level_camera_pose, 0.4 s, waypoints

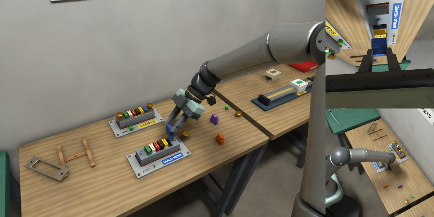R 47 509 525, -53 80 -28, 47 0 -88, 28. Camera 632, 2 64 77, 100 -3 0
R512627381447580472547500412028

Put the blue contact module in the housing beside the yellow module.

R512635380447580472547500412000
